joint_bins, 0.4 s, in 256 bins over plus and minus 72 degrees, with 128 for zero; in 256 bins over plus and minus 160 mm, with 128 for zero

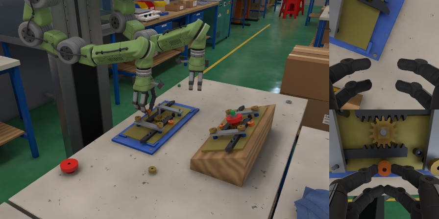R joints -33 -22 79 45 134 128 -122, 419 24 54, 0 0 -100, 33 -94 0, 16, tips 18 -15 147, 18 17 146, -18 6 143, -18 -6 142. L joints 9 -19 73 58 60 -148 2, 477 261 99, 0 0 -100, -65 76 0, 36, tips 19 26 131, 18 -26 130, -18 -26 130, -18 26 131. Torso joints 708. Base. Camera 1292 -614 598, -68 58 -45, 65 76 0

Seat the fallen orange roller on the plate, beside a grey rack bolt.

128 129 126 128 129 126 129 2 128 128 128 128 128 128 128 128 128 128 128 128 128 128 128 128 128 128 128 72 128 128 128 128 128 128 128 128 128 128 128 128 128 128 128 128
